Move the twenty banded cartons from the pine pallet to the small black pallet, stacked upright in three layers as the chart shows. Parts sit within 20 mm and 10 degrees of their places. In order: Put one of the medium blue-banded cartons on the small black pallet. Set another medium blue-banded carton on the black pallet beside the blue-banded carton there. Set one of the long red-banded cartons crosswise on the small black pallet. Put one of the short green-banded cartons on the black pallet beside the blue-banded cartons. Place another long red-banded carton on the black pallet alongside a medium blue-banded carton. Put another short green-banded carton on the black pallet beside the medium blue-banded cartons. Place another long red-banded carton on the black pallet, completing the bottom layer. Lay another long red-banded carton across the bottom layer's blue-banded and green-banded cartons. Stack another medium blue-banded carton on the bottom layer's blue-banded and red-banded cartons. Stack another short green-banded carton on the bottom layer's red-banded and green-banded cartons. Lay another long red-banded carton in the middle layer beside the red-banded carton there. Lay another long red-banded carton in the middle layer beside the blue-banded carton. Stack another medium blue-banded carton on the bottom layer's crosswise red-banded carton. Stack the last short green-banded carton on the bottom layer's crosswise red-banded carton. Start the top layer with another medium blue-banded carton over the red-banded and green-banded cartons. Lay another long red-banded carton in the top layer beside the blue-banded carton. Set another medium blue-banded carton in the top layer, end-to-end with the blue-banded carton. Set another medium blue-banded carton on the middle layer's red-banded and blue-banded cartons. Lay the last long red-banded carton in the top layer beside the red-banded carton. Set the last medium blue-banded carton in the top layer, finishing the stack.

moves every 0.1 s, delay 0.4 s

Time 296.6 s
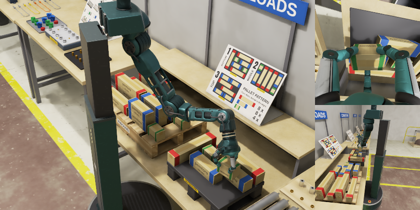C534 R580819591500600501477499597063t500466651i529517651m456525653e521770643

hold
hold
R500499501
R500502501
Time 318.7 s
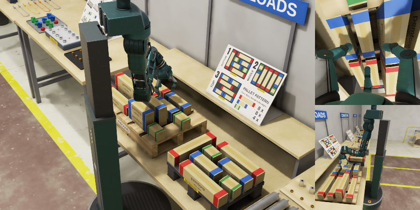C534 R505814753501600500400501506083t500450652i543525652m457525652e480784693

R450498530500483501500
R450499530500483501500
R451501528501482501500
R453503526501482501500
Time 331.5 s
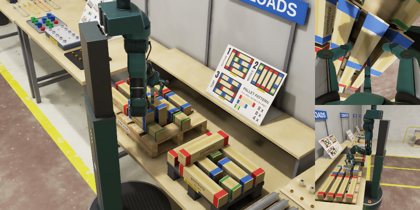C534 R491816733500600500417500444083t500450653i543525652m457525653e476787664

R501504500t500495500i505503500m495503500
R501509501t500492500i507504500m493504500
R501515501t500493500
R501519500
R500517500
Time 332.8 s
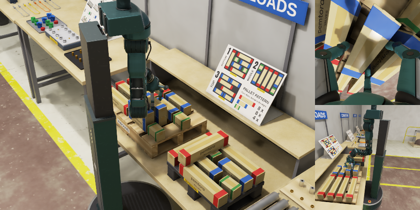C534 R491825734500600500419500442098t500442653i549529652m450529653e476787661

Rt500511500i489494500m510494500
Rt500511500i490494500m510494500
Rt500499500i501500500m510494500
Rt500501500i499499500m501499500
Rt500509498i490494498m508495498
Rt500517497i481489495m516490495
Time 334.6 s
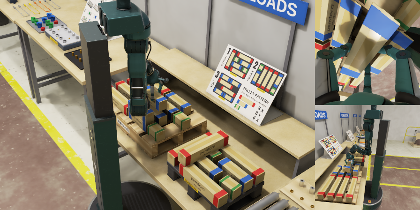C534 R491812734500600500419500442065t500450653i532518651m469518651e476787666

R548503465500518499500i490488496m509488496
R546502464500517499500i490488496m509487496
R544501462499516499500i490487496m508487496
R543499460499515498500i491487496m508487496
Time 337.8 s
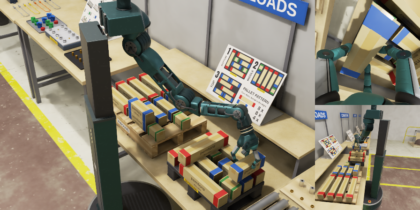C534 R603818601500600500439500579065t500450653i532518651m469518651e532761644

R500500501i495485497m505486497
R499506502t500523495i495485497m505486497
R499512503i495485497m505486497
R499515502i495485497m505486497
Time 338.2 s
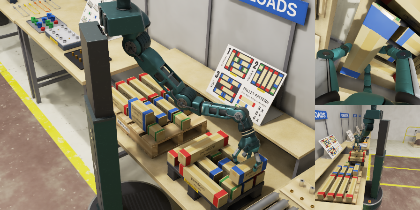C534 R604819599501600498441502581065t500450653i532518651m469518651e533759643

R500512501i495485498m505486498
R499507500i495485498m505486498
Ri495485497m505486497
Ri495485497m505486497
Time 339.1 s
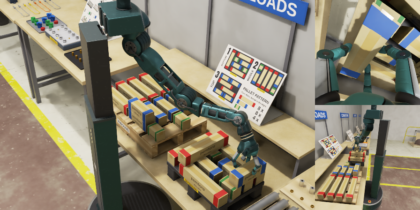C534 R604825600501600498441502581065t500450653i532518651m469518651e533760643

R500499500t500499500i501500500m499500500
R500498500t500499500i501501500m499501500
R500496500t500499500i502501500m498501500
R500493500t500499500i502501500m498501500
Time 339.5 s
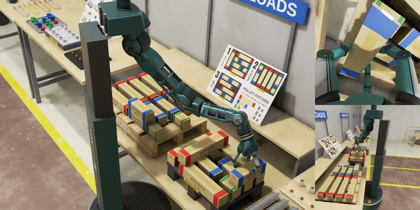C534 R603825600501600498440502580065t500450652i532518651m469518651e533760643

R500488501t500497500i506503500m494503500
R498480506i510506501m489506501
R494475514500498500500i510506501
R486478528501496501500t500501500i506503501m494503501
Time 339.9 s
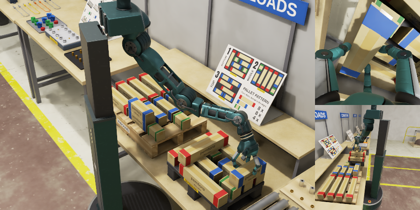C534 R603825600501600498440502580070t500447652i534519651m467519651e533760644

R479485541501494501500t500503500
R475492549501494501500t500505500
R474497551501494501500t500505500
R474500551501495502500t500503500
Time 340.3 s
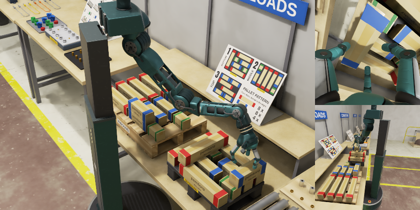C534 R602816604502600498439503579087t500444653i543525652m457525652e531763645

R474501551501495502500
R473502550501495501500
R473502550501494501500
R473502550500494501500
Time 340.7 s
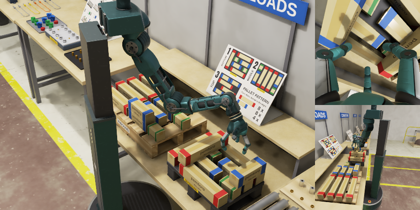C534 R592813624501600499432502574084t500449653i544525652m457525652e521773655

R473503550500495501500
R472504550501495500500
R473504549501495500500
R473506549501494501500
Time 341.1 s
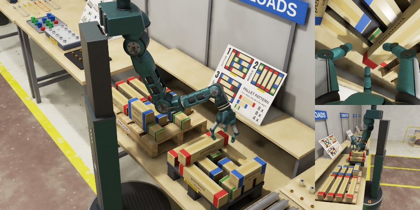C534 R581813644501600499427501568084t500450653i544525652m457525652e509781665

R473507549501494501500
R472509549501494501500
R472510548500495501500
R472512548500494501500
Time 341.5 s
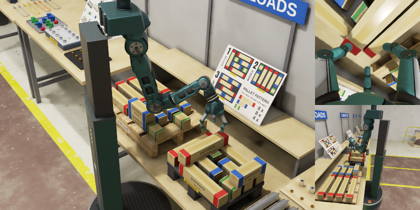C534 R570815665501600499422501563084t500449653i544525652m457525652e497785672

R472512547501494500500
R472512546501494500500
R472513546501494501500
R473514545501494501500
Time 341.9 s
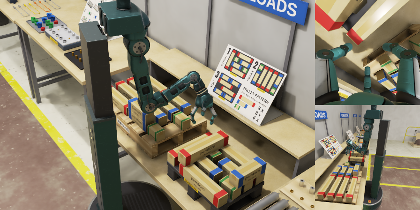C534 R559818685500600499417501556084t500449653i544525652m457525652e488786674

R475516543501494501500
R478516536501494501500
R483515528501495501500
R488513519501496500500
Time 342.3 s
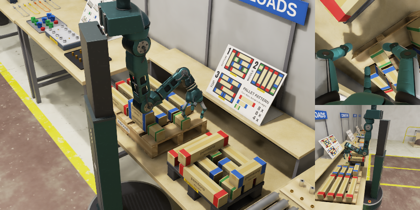C534 R547824705500600499413501548084t500449653i544525652m457525652e482787675

R493510512
R497506505
R499502502501499500500
hold
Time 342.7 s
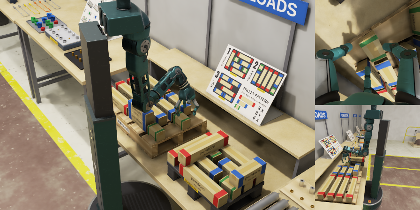C534 R539830719500600499409500542084t500450653i544525652m457525652e481787676

hold
R500504499t500497500i502501500m497502500
R500509499t500492500i507504500m493504500
R499516499m493504500
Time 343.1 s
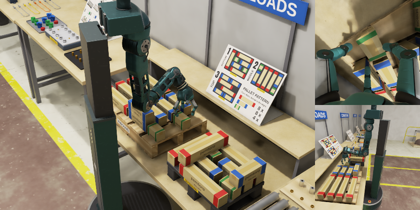C534 R537832721500600500408500540084t500449653i544525652m457525652e481787676

R499519500
R499516500
R500511500
R500506500
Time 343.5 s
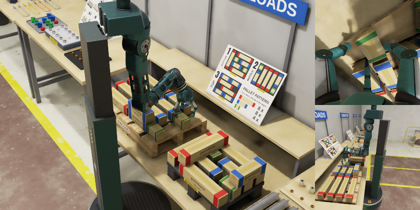C534 R537835721500600500408500540093t500445653i547527653m453527652e481787676

hold
hold
hold
Rt500506500i495497500m505497500
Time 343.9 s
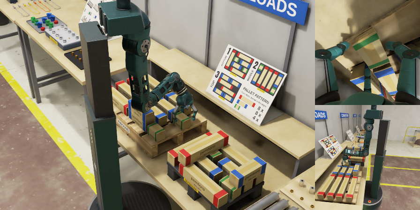C534 R537841721500600500408500540100t500442653i550529652m450529652e480787675

Rt500512500i490494500m510494500
Rt500512500i489494500m511494500
Rt500511500i490494500m510494500
Rt500511500i501501500m510494500
Rt500499500m510494500
Rt500502499i493496499m504498499
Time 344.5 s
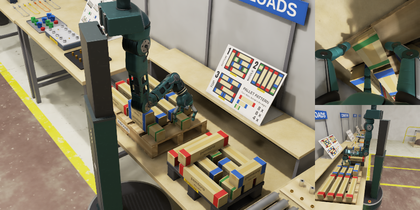C534 R537841721500600500408500540091t500447653i547527652m453527652e480787675

Rt500507497i480488496m508496497
Rt500517496i474485494m517490494
Rt500517495i474485493m519489493
R500496500t500515496
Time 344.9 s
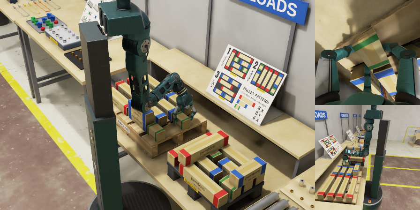C534 R537841721500600500408500540074t500458653i545526653m464521653e480787675

R500490500m516491495
R500480500
R501471500t500510498
R501464499500501501500
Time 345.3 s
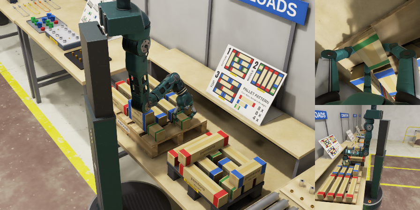C534 R537841721500600500408500540066t500462651i543525652m468519651e480787675

R501462498
R504465490499505500500
R509470475499512500500
R514476461500517500500
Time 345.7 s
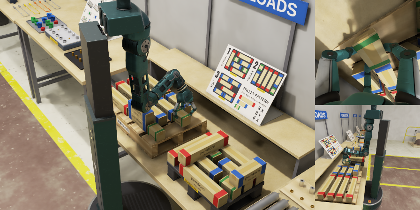C534 R537834720501600501408500540064t500464650i544525652m470518651e480787676

R516480452500518500500
R517484448499517500500
R517486448499516501500
R517488448499516500500
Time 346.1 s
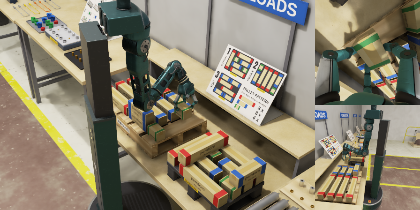C534 R539819716500600500412500547064t500464651i544525652m470517651e483787678

R517488447499516500500
R517488447499515500500
R517488447499515500500
R517489447499515500500
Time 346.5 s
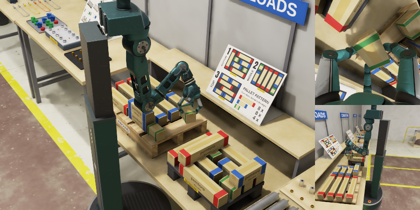C534 R545812695500600501426499567064t500464651i544525652m470517651e484787676

R516490447499515500500
R516491446499515500500
R516492446499515499500
R517493446499514499500
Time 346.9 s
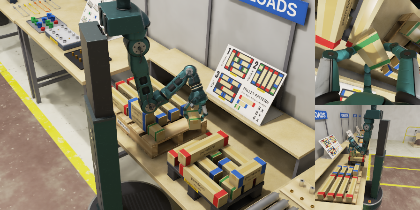C534 R552807673500600501443499582064t500464651i544525652m470517651e489786674

R516494445499514500500
R516494445499515500500
R516494445499515500500
R516494445499514500500
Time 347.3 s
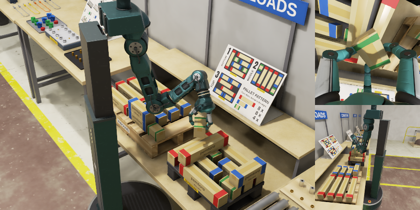C534 R558803651500600501462499592064t500465651i544525652m470517651e498784670

R515494445499514500500
R515494445499515500500
R514494446499515500500
R514494445499515499500
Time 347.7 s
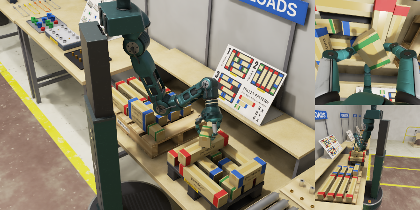C534 R564801629500600501482499598064t500465651i544525652m470517651e509780661

R514493445499515499500
R513493446499515500500
R512493448499515500500
R511494453499515500500
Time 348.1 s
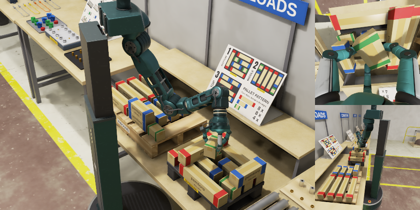C534 R570799606499600501503499600064t500465651i544525652m470517651e519773649

R510495462500514500500
R507496474500511500500
R504497486500507500500
R501498493500504500500
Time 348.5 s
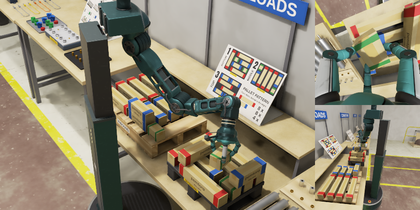C534 R575796584499600501524499597064t500465651i544525652m470517651e528760636

hold
R500499500
hold
hold
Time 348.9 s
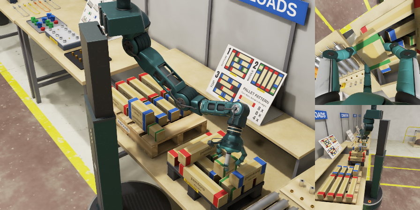C534 R578795572499600502539499592064t500465651i544525652m470517651e533748627

R500502501
R500508501e501508500
R500517500e501516500
R500523500e500522500
R500523500e500522500
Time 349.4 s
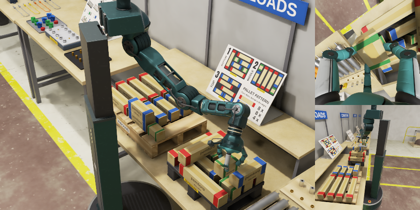C534 R578795571499600502540499591064t500465651i544525652m470517651e534747626

R500521500e500521500
R500513500e501518500
hold
R500499500
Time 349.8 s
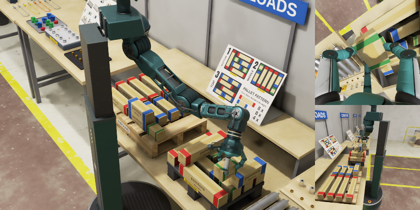C534 R578801571499600502540499591064t500465651i544525652m470517651e534753626

hold
hold
hold
R501506500500500501500
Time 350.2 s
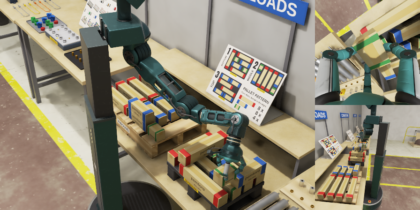C534 R578807571499600502540499592064t500465651i544525652m470517651e534760626

R501513500
R501522500
R501529500
R500531500
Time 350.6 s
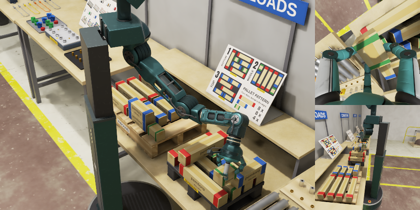C534 R578807571499600502540499591064t500465651i544525652m470517651e534760626

R500529500
R500522500
R500514500
R500506500
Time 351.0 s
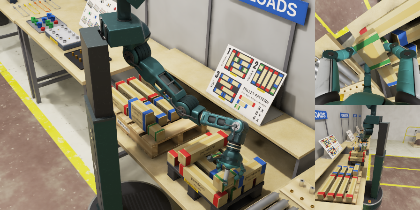C534 R578817571498600502540499592064t500465651i544525652m470517651e534759626

hold
hold
Rm513493495
R500499500t500503499i479488496m507496498
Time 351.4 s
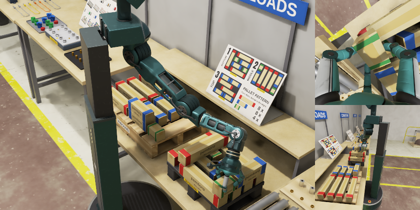C534 R578826571498600502540499592064t500465651i544525652m470517651e535758626

R500498500t500493501i491495499m496503501
R500496500t500486502i499499500m488507502
R500493500t500485502i499500500m486508502
R499488501t500488501m487507501
R499480504499498500500t500494500m493504500
R498475510499494500500t500500499m499501500
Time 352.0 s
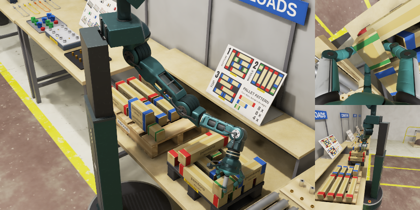C534 R578825571498600502540499592068t500461651i544525653m468518651e535759626

R496478523500489500500
R492484536500485500500m502499500
R488491547500482500500t500501500
R486495553500481500500
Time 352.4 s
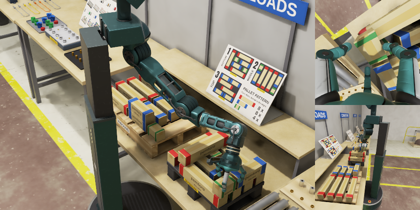C534 R578819572499600501539500592087t500447653i544525653m455526653e534761627

R485499556501482500500
R485500557501482500500
R485501556501483500500
R484502556501483500500
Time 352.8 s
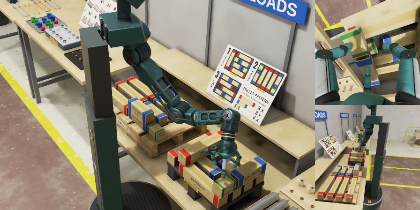C534 R575813587499600500518501598084t500449652i544525653m456525653e527774637

R484502556501483501500
R484502556500483501500
R484503556500484500500
R483503556501484500500
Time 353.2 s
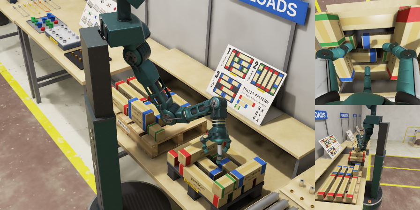C534 R569812610500600499493501600084t500450652i544525653m456525653e517787651

R483503556501483501500
R484503555501483501500
R483504555501483500500
R483504555501483500500
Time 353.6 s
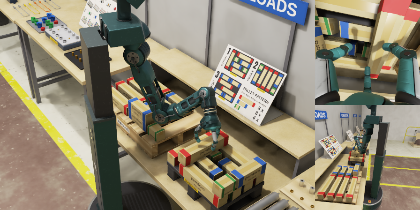C534 R562813633501600498470502595084t500450652i544525653m456525653e506794662

R482505555501484500500
R482506555501484501500
R482506555501483501500
R482506555501483501500
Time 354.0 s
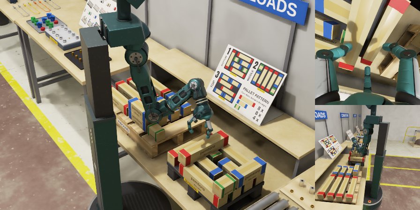C534 R555814656501600499448502585084t500450652i544525653m456525653e495798670

R482507555502483500500
R482507555502483500500
R481507555502483500500
R480506555501484501500
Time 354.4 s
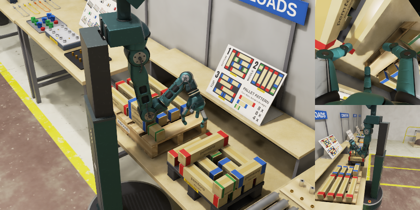C534 R548816678500600498429501570084t500450652i544525653m456525653e487799674

R479506555501484501500
R479505555501484500500
R479505554501484500500
R478504555501484501500
